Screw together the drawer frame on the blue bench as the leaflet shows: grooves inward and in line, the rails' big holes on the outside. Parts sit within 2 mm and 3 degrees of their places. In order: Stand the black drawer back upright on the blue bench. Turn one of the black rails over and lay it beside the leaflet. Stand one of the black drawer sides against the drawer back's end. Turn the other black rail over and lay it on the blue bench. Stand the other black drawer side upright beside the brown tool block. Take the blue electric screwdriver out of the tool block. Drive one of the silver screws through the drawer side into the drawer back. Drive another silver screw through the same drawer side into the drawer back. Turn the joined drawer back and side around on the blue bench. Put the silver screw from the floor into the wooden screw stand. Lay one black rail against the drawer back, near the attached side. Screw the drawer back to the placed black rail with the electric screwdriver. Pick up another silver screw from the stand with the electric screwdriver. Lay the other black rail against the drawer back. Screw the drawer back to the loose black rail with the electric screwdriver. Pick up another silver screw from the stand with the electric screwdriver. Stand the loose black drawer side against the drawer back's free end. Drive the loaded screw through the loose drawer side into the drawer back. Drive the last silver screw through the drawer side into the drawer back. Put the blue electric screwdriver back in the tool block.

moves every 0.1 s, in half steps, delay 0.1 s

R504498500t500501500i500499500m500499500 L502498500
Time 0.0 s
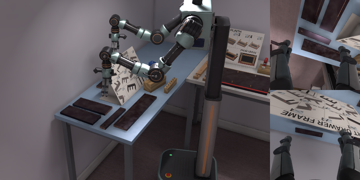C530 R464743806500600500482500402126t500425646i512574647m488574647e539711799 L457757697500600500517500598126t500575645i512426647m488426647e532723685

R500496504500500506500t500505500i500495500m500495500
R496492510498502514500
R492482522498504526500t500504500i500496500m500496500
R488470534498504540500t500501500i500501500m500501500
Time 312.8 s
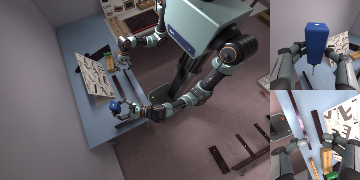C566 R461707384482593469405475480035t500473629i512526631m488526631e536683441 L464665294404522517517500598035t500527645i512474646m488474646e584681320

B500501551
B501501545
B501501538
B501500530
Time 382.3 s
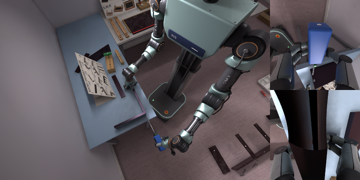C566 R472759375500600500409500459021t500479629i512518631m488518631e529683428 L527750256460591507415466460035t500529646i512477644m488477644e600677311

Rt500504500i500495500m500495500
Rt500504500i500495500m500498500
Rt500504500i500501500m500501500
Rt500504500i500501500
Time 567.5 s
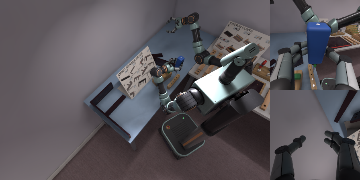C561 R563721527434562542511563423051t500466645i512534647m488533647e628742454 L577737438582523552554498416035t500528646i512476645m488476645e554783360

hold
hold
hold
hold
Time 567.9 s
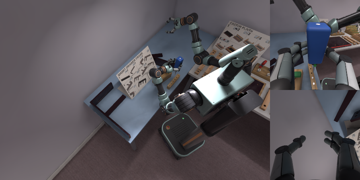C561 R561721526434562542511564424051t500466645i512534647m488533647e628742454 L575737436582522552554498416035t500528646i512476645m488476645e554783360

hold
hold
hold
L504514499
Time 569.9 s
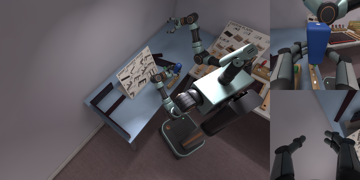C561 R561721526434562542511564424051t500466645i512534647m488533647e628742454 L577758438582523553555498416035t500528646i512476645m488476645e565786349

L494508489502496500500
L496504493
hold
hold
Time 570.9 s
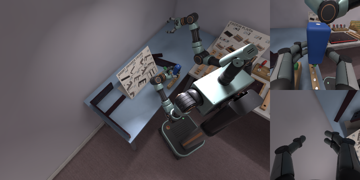C561 R561721526434562542511564424051t500466645i512534647m488533647e628742454 L576760437580522555557499418035t500528646i512476645m488476645e564786345

L502504500
L502506498
L502506498
L502506498t500461482i500533483m500534482
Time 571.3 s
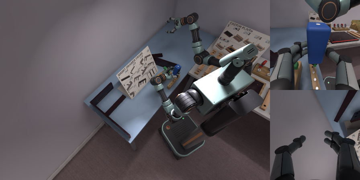C561 R561721526434562542511564424051t500466645i512534647m488533647e628742454 L576762437580523556557499418035t500528646i512476645m488476645e565786344

L502508498
L502508498
L502508498
hold
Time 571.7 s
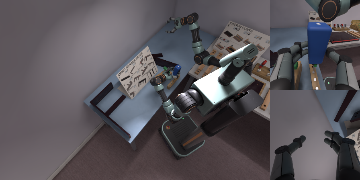C561 R561721526434562542511564424051t500466645i512534647m488533647e628742454 L576762437580522556557500418035t500529646i512477644m488477644e565786344

hold
hold
hold
hold
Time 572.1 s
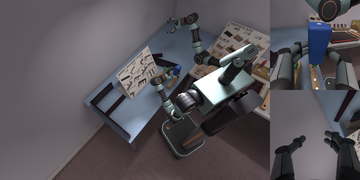C561 R561721526434562542511564424051t500466645i512534647m488533647e628742454 L576762437580522556557500418035t500529646i512477644m488477644e566786343

hold
hold
hold
hold
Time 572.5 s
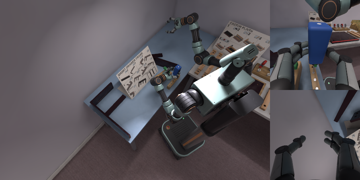C561 R561721526434562542511564424051t500466645i512534647m488533647e628742454 L576762437580522556557500418035t500529646i512477644m488477644e566786343

hold
hold
hold
hold
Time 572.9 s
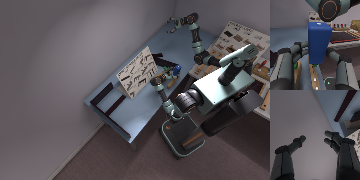C561 R561721526434562542511564424051t500466645i512534647m488533647e628742454 L576762437580522556557500418035t500529646i512477644m488477644e566786343

hold
hold
hold
hold
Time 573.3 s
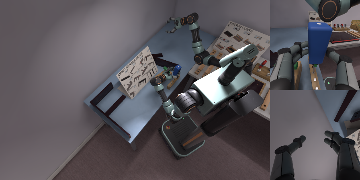C561 R561721526434562542511564424051t500466645i512534647m488533647e628742454 L576762437580522556557500418035t500529646i512477644m488477644e566786343

hold
hold
hold
hold
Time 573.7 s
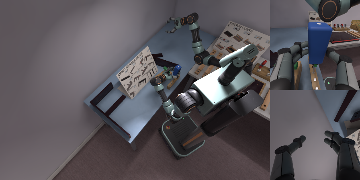C561 R561721526434562542511564424051t500466645i512534647m488533647e628742454 L576762437580522556557500418035t500529646i512477644m488477644e566786343

hold
hold
hold
hold
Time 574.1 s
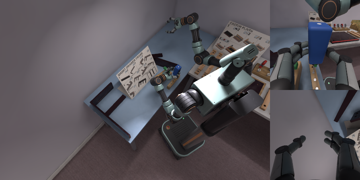C561 R561721526434562542511564424051t500466645i512534647m488533647e628742454 L576762437580522556557500418035t500529646i512477644m488477644e566786343

hold
hold
hold
hold
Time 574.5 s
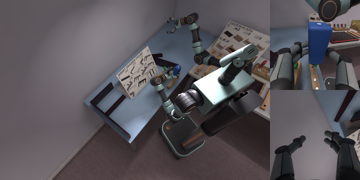C561 R561721526434562542511564424051t500466645i512534647m488533647e628742454 L576762437580522556557500418035t500529646i512477644m488477644e566786343

hold
hold
hold
hold
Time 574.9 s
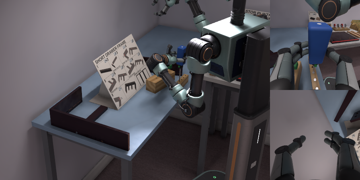C530 R531721879427562528527564428051t500466645i512534647m488533647e611742823 L564762795567522571573500432035t500529646i512477644m488477644e573786701

hold
hold
hold
hold
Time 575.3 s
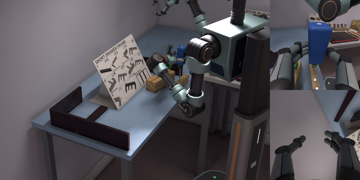C530 R531721879427562528527564428051t500466645i512534647m488533647e611742823 L564763795567522571573500432035t500529646i512477644m488477644e573786701

hold
hold
hold
R508508506492508500500t500498500i500502499m500502499 L500504498
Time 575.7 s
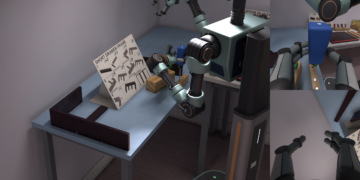C530 R531721879427562528527564428051t500466645i512534647m488533647e611742823 L564762795567522571573500432035t500529646i512477644m488477644e573786701

R516520514482516500500t500493500i500506499m500507499 L500500498
R530536526468530502500m500506500 L500490498
R542548534456542504500 L502480500
R552556538448552504500i500502500 L502462500
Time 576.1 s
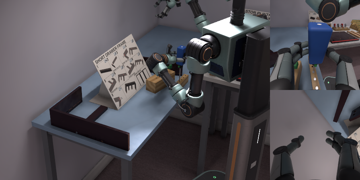C530 R534726882430565528517554418060t500461645i512538646m488538646e613743824 L564762794567523571573499432035t500529646i512477644m488477644e572786701

R556556538446556502500m500501500 L504452498
R560558538446560502500 L502440496
R560556536448560502500 L502436498502500500500
R562556536452562504500 L502430498
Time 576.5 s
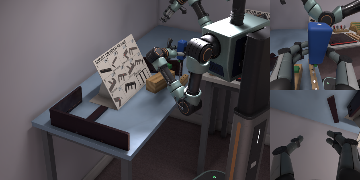C530 R547740892440576527475515404064t500459645i512540646m488540647e620746828 L564752795567523571573499432035t500529646i512477644m488477644e569786706

R564554534452566504500 L502428498
R566554532454566502500 L502434498
R568548530456566502500 L502446498
R570548528458568502500 L500458498
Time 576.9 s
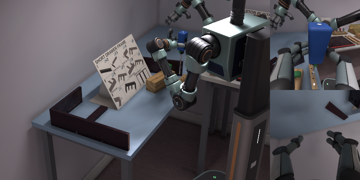C530 R560751899451584525435484426064t500459645i512540646m488540647e627748832 L564738795567523571573500432035t500529646i512477644m488477644e563784713

R572546526460570502500 L500470498
R572544524462570502500 L502484498
R574542522462572500500
R574538520466572500500
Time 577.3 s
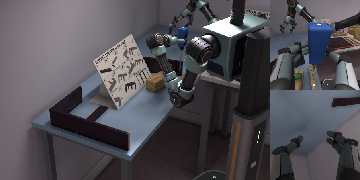C530 R575762905462590522409468473064t500459645i512540646m488540647e636749835 L564734795567523571573500432035t500529646i512477644m488477644e560782717

R576538520468574500500
R578536518470574500500
R580534516470574498500
R580532512472576498500
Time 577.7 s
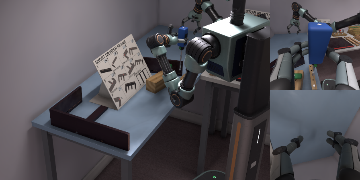C530 R591770909473595518410468530064t500459645i512540646m488540647e644750838 L564734795567522571573500432035t500529646i512477644m488477644e560782718

R580528512474576498500
R580526510476576496500
R580524508478576494500
R580522506480578494500
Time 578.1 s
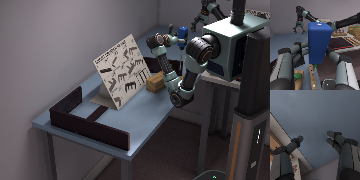C530 R608776912483598512439480577064t500459645i512540646m488540647e652749840 L564734795567523571573500432035t500529646i512477644m488477644e560782718

R582520504482580494500
R582518502484580494500
R582516502486578492500
R578512500488574492500
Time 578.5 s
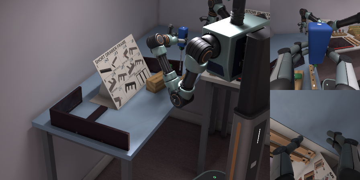C530 R625781914492600506490493599064t500459645i512540646m488540647e660749842 L564734795567523571573500432035t500529646i512477644m488477644e560782718

R574510498488570492500
R556506496492554492500
R534502496496536494500
R518500496498518496500
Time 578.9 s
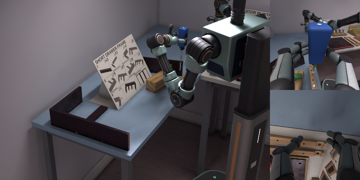C530 R639784914499600500534500594064t500459645i512540646m488540647e667747842 L564734795567523571573500432035t500529646i512477644m488477644e560782718

hold
R500496496500500500500
hold
hold
B500500506
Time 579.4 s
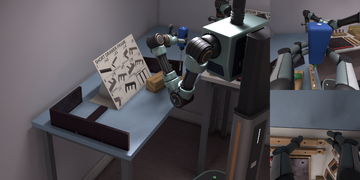C530 R640784914500600500539500592064t500459645i512540646m488540647e668747842 L564734795567523571573500432035t500529646i512477644m488477644e560782718

B500500518
B500499532
B500499544
B500499554
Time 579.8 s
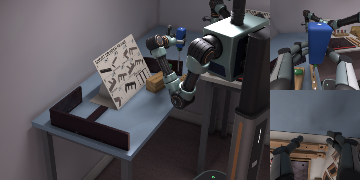C530 R628784914500600500533500595064t500459645i512540646m488540647e662747844 L560734791562523575577500436035t500529646i512477644m488477644e560782714

B500499563
B500499572
B500499576
B500498581
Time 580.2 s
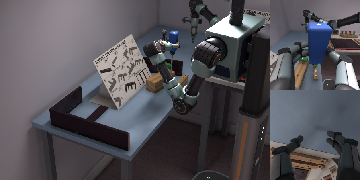C530 R592784911500600500514500599064t500459645i512540646m488540647e640747848 L548734777547523585588500452035t500529646i512477644m488477644e563782703

B500498579
B500498577
B500499574
B500499568
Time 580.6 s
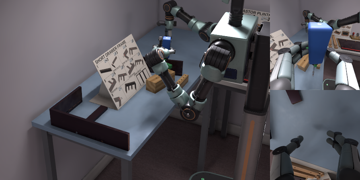C530 R550784898500600500492500600064t500459645i512540646m488540647e611747848 L538734758526523594596500473035t500529646i512477644m488477644e569782688

B500499560
B500499549
B500499537
B500500525
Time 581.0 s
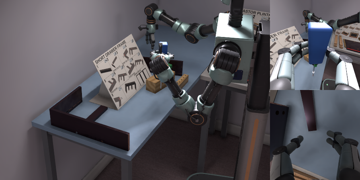C530 R523784883501600500475500597064t500459645i512540646m488540647e589747843 L533734742511522597599500489035t500529646i512477644m488477644e576782678

B500500512
hold
hold
hold
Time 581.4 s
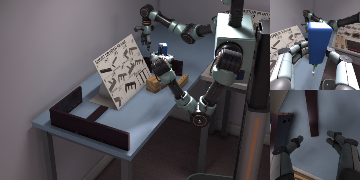C530 R518784879500600500472500596064t500459645i512540646m488540647e584747841 L533734739507522597600500492035t500529646i512477644m488477644e578782676

hold
hold
R496520492
R490544488500498500500
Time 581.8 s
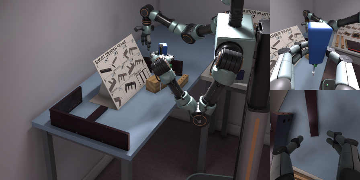C530 R518784879500600500472500596064t500459645i512540646m488540647e584747841 L533734739508523597600500492035t500529646i512477644m488477644e578782676

R488558484
R490552488
R494530490502498502500
hold
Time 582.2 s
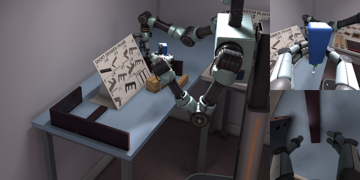C530 R515795877501600500471501596064t500459645i512540646m488540647e583750838 L533734739508523597600500492035t500529646i512477644m488477644e578782676

hold
hold
R502498498
hold
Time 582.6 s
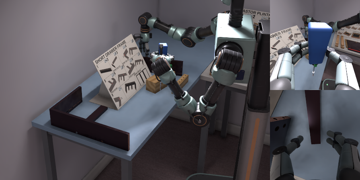C530 R515796877500600500471500596064t500459645i512540646m488540647e583751837 L533734739508523597600500492035t500529646i512477644m488477644e578782676

hold
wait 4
R504496498
hold
hold
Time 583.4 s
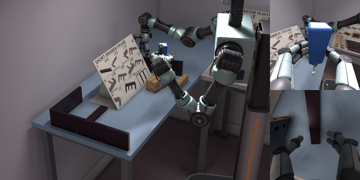C530 R515796877500600500470500596064t500459645i512540646m488540647e583751837 L533734739508523597600500492035t500529646i512477644m488477644e578782676

R502496498
hold
R502502498
R502512498
R502528496
R502542496498500500500
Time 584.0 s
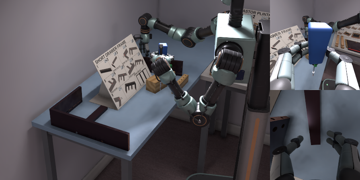C530 R515798877500600500471500596064t500459645i512540646m488540647e583751837 L533734739508523597600500492035t500529646i512477644m488477644e578782676

R500548496
R500546496
R502536498
R504524498
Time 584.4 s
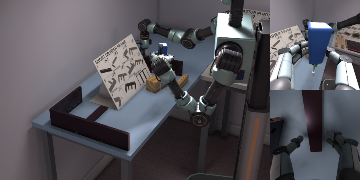C530 R515808877500600499471501596064t500459645i512540646m488540647e583752836 L533734739507523597600500492035t500529646i512477644m488477644e578782676

R502512498
hold
hold
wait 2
Rt500504500i500496500m500496500
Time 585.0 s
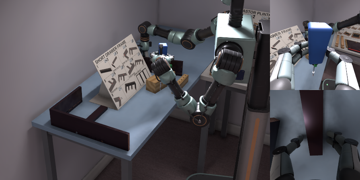C530 R515811877500600499471501596064t500459645i512540646m488540647e583753835 L533734739508523597600500492035t500529646i512477644m488477644e578782676

Rt500505500i500495500m500495500
Rt500505500m500495500
Rt500505500i500495500m500495500
Rt500505500i500495500m500495500
Rt500505500i500495500m500495500
Rt500505500i500495500m500495500
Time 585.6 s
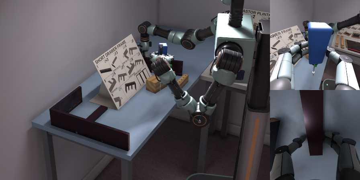C530 R515811877500600499471501596051t500465645i512534646m488534647e583753835 L533734739508523597600500492035t500529646i512477644m488477644e578782676

Rt500505500i500495500m500495500
Rt500505500i500495500m500495500
Rt500505500i500495500m500495500
Rt500501500i500500501m500499500
Rt500516495i500489497m500488497
Rt500530487i500477492m500476492
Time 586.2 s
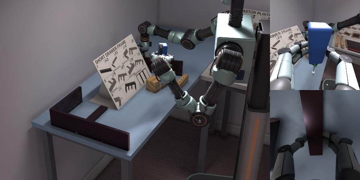C530 R515811877500600499471500596039t500471646i512528647m488528647e583753835 L533734739508523597600500492035t500529646i512477644m488477644e578782676

Rt500540478i500468486m500467486
Rt500539479
Ri500467486m500466486
hold
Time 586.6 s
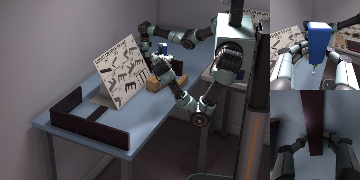C530 R515811877500600499471501596035t500475644i512527646m488527646e583753835 L533734739508523597600500492035t500529646i512477644m488477644e578782676

hold
R502486496
R502472496500498500500
R496448498502496500500
R488430496502492504500
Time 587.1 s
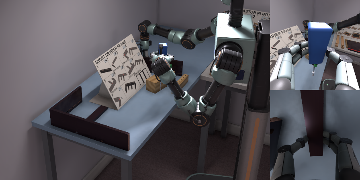C530 R515808877500600499470501595035t500475644i512527646m488527646e583753835 L533734739508523597600500492035t500529646i512477644m488477644e578782676

R472414494502482506500
R458408490502472508500
R444400486504464510500
R442398484504460512500
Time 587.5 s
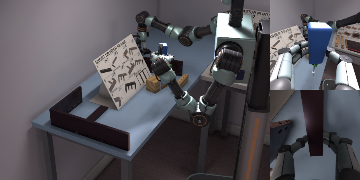C530 R507790876496600501456497590035t500475644i512527646m488527646e579748836 L533734739507523597600500492035t500529646i512477644m488477644e578782676

R446398484506460512500
R448394484506460512500
R452390482508460512500
R456390480510460512500
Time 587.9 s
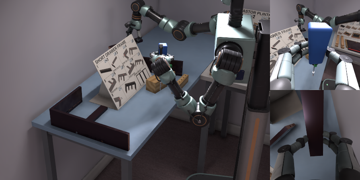C530 R495770873487599502433490573035t500475644i512527646m488527646e570739834 L533734739507523597600500492035t500529646i512477644m488477644e578782676

R458392478512456512500
R454392474514450514500
R452398472518446514500
R452398470522442514500
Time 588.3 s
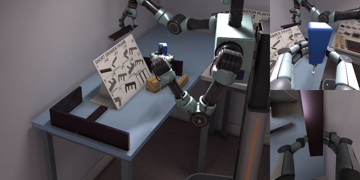C530 R485748869477597505414477546035t500475644i512527646m488527646e562728831 L533734739508523597600500492035t500529646i512477644m488477644e578782676

R454400468522442514500
R462406470522446512500
R474428476518460510500
R484450484512474506500
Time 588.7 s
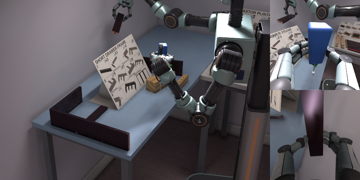C530 R475729863466593509406465505035t500475644i512527646m488527646e556717826 L533734739508522597600500492035t500529646i512477644m488477644e578782676

R494474490506486504500
hold
hold
hold
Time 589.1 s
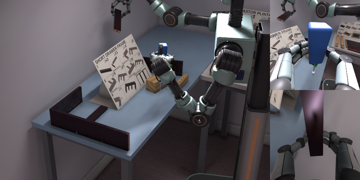C530 R474724862463592510407463495035t500475644i512527646m488527646e555714825 L533734739508522597600500492035t500529646i512477644m488477644e578782676

hold
hold
R504498498
hold
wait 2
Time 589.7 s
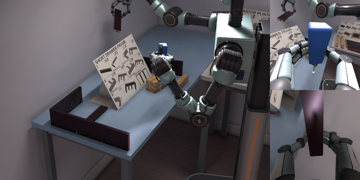C530 R474725862463592510407463495035t500475644i512527646m488527646e555714825 L533734739508523597600500492035t500529646i512477644m488477644e578782676

R504496496 B500502500
B499509500
B498520501
Rt500537481 B498531501
B497541502
